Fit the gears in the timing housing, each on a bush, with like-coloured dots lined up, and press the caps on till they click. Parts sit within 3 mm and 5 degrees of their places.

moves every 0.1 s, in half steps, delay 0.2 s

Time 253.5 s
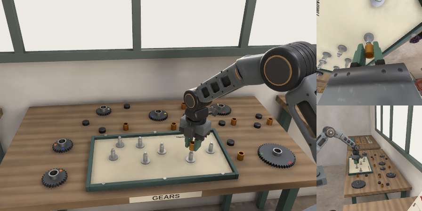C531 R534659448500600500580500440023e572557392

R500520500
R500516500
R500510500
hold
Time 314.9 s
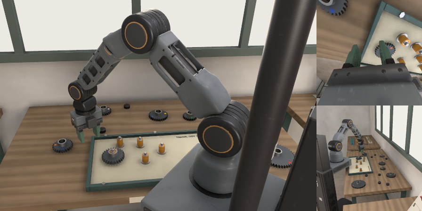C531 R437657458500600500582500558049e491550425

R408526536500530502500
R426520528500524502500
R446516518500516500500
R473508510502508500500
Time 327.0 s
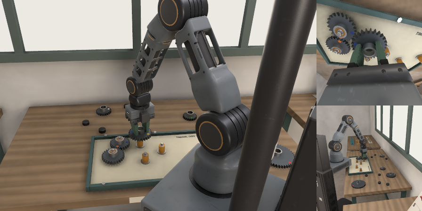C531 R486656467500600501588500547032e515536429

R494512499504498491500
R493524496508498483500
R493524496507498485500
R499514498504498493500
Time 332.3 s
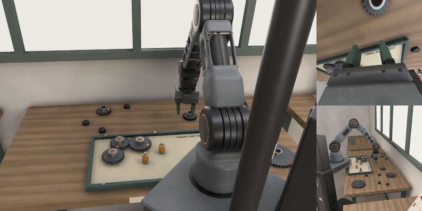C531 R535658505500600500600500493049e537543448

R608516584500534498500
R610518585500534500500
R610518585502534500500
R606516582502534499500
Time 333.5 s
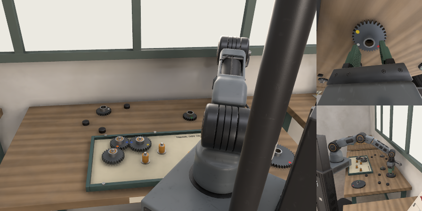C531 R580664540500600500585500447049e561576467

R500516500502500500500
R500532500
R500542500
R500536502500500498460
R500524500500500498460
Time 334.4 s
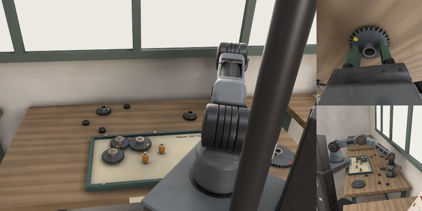C531 R580673540501600501585500447045e561581468

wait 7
R500498498
hold
hold
R494470492500496500500
R486444482500490500500
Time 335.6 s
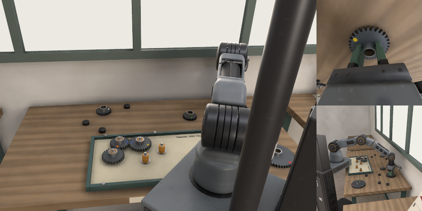C531 R580673540500600500585500447032e561581468

R460432458502480500500
R436442430500472500500
R421456414500468500500
R418464409500468500500
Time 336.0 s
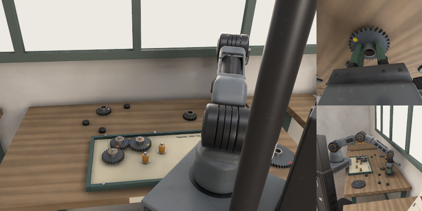C531 R577665535500600501588500453032e559570465

R417474407500468500500
R417478407498468500500
R417482407498468500500
R418486409500468500500
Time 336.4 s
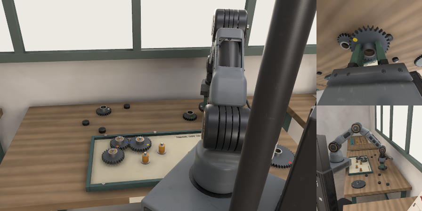C531 R560658517500600501597500475032e551551455

R417488407500468502500
R416490409498468501500
R416490409498468500500
R416492409500468500500
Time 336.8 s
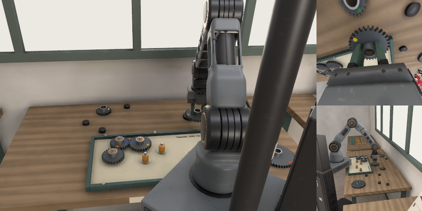C531 R543656498500600501600500498032e542539444

R417492407500470500500
R417492407500468500500
R416496409500468500500
R420500412498470501500
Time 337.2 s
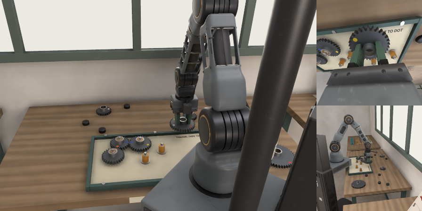C531 R525654479500600501598500520032e534533433

R436506430498476501500
R457508453500482500500
R477506476500490500500
hold
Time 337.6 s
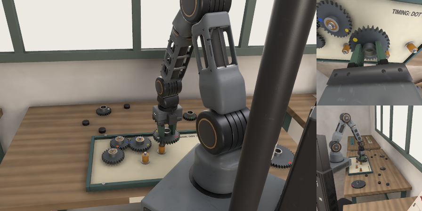C531 R509655461500600501592500540032e527530425

hold
hold
hold
hold
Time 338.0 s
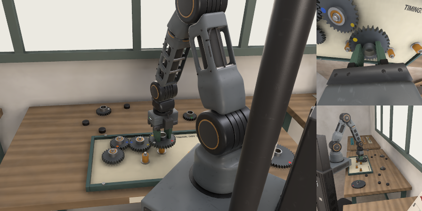C531 R506656458500600501590500544032e525530425

hold
R498498500
hold
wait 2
R498510500504500491500
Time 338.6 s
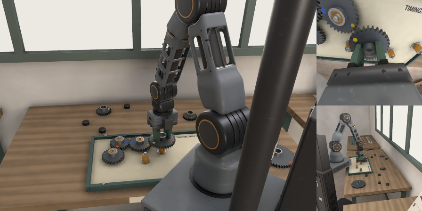C531 R506656458500600501590500544032e525530425

R496524499508500483500
R494524499507500487500
R497514497503500495500
R500504498500502498500
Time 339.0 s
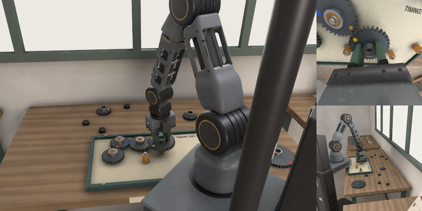C531 R506660458507600504589492544032e521532427

R502500500
R505498503500500498500
R509496504500500500500
R506498501497500505500
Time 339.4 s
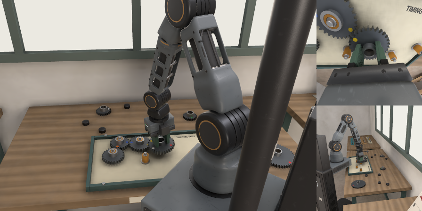C531 R505662458509600505590490543032e519534428

R504500501496500509500
R502502500495500511500
R500502500495500511500
hold
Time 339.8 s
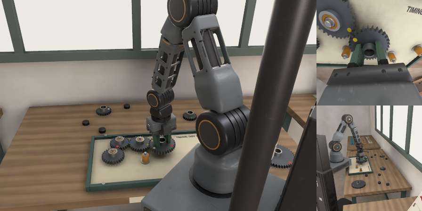C531 R506662458504600502590495544032e520534429

R500500500
hold
hold
R500504500
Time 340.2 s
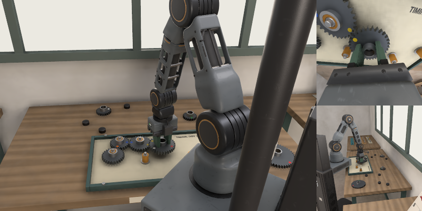C531 R506663458500600501590499544032e521534431

R500510500498500500500
R500516500
R500516500
R500512500
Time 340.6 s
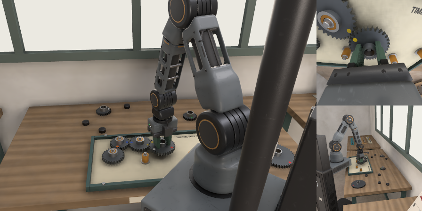C531 R506665458500600500590500544032e521535432

R500506500
hold
hold
R500506500
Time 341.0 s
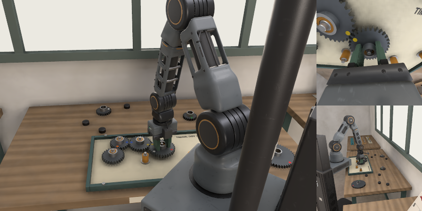C531 R506667458500600500590500544032e520537434

R500512500
R500512500
R500506500500502500513
R500504500
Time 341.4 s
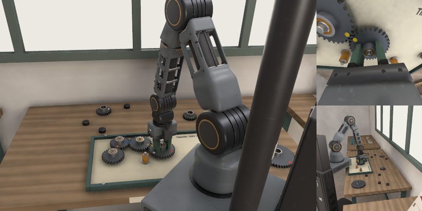C531 R506669458500600500590500544032e519538435

hold
hold
hold
hold
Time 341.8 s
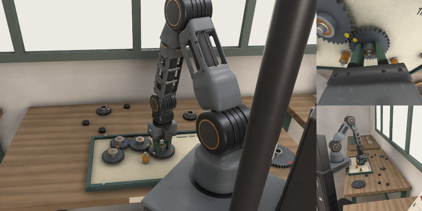C531 R506669458500600500590500543036e519538436

hold
hold
R500464498
R500434498
R500444498
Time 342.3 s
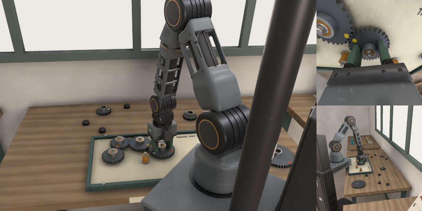C531 R506669458500600500590500543045e518538436

R500480500
hold
hold
B501500500
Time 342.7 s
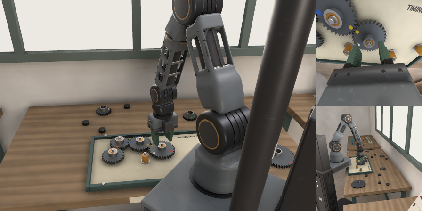C531 R506660458500600500590500543045e523532428

B509500499
B523500499
B534500500
B534500501
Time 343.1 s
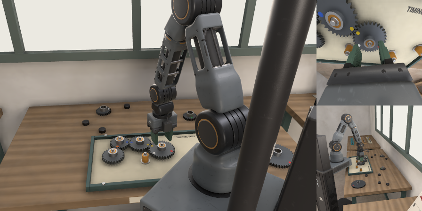C531 R505660459500600500590500543045e522532429

B523500502
hold
hold
hold
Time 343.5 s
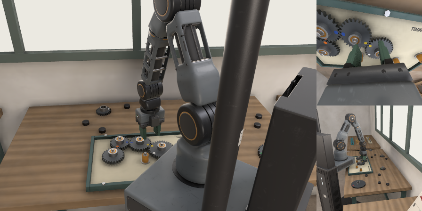C531 R495660467501600500590500543045e512532437

hold
hold
hold
R494474507 B500500500
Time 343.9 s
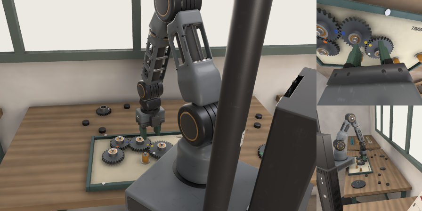C531 R495660466500600500590500543045e512532436

R483450521
R458456550502500500500
R434480579502500500504
R422502597502500500500
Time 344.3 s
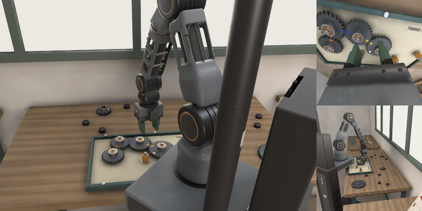C531 R493653469500600500590500543045e514530433

R420510598503500503500
R420516597
R420520597
R420522597504500501500
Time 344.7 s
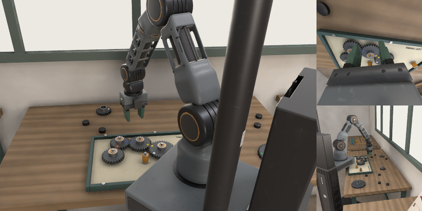C531 R477653489499600502590500543049e507537441

R420522597
R423522595503500503500
R422524597503500503500
R423524593503500503500
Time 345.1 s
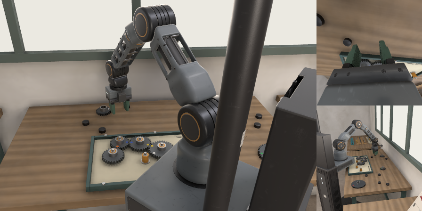C531 R460658509499600503590499543049e497550452

R426524590503500503500
R440520574
R454516555
R474508531504500501500
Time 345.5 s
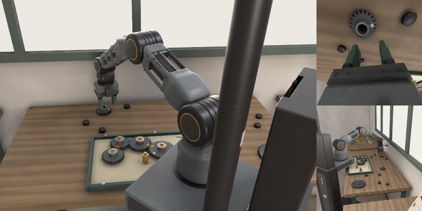C531 R445662528498600505590500543049e489571462

hold
hold
R500500500
hold
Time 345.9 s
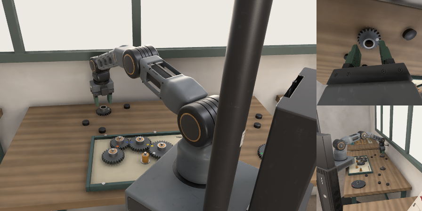C531 R440664533498600506590500543049e487585465

R500514500
R500530500500500502500
R500538500
R500538500500500500460
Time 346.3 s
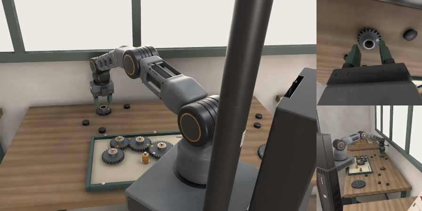C531 R440666533497600506590500543049e487585465

R500526500500500500460
R498516500500500500460
hold
hold
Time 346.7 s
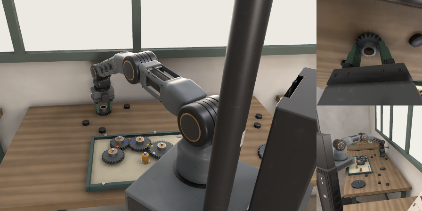C531 R440672533497600506590500543049e486590466

R500500500500500500460
hold
hold
hold
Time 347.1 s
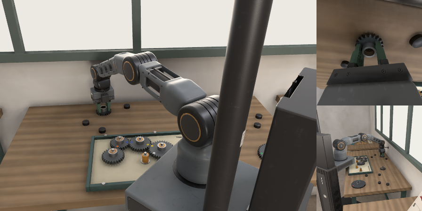C531 R440673533497600506590500543032e486591466

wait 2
R502468500
R500436500
R500414502
R500420498
R500448500
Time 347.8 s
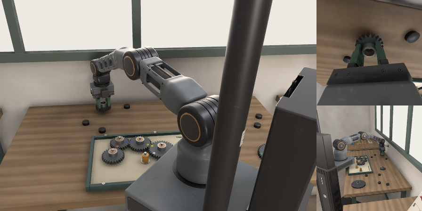C531 R440665533497600506590500543032e487586465

hold
R500498500
hold
hold
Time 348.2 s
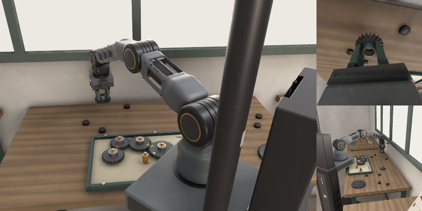C531 R440656533497600506590500543032e488580464

B491500500
B476500500
B461500500
B450500500
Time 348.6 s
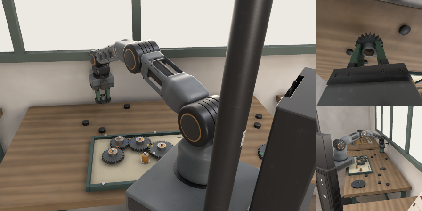C531 R441657532497600506590500543032e488580463

B446500500
B447500499
B454500499
B467500500
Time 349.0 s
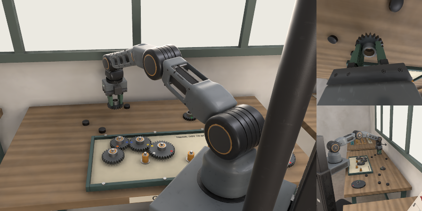C531 R459656520497600506590500543032e504580452

B484500500
hold
hold
hold
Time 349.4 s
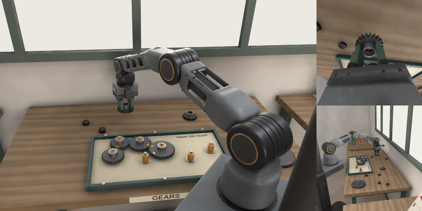C531 R468656513497600506590500543032e516580443

hold
R508496473500498500500
R519496445500494500500
R530494415500490500500
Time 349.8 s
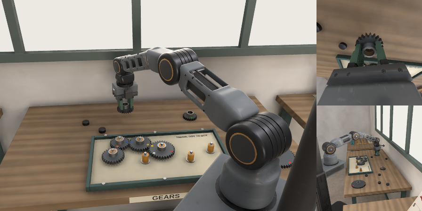C531 R468656513497600506590500543032e515580444

R535494401500488500500
R537494394498488500500
R538494390498488500500
R540496390498488500500
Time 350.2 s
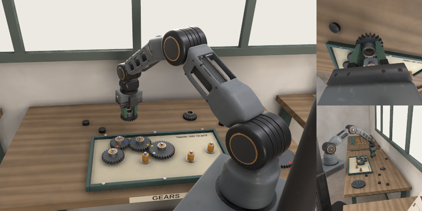C531 R474656495496600507587500549032e518561436

R537496392498488500500
R537498392499488498500
R537498392499488498500
R537500392498488500500
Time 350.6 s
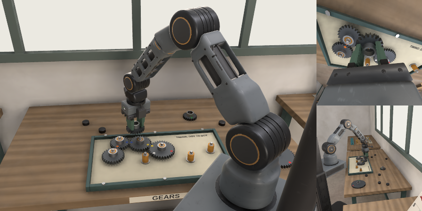C531 R482655472495600506582501557032e522546425

R536500397500488500500
R529504418500490500500
R519506443498494500500
R509506471498496500500
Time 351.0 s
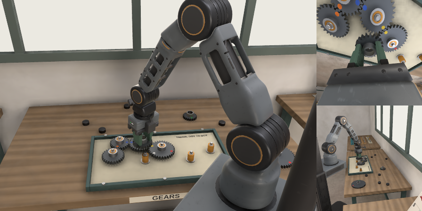C531 R489655450495600506577500564032e526537414

hold
hold
hold
R499512498506502491500
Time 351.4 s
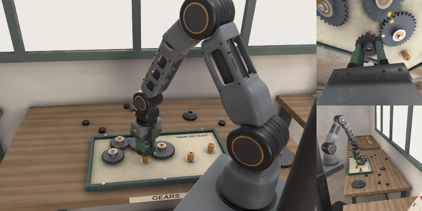C531 R491656444495600505576500566032e527535411

R495526497512502484500
R495526497511502488500
R496516499505500495500
R502506500502500499500
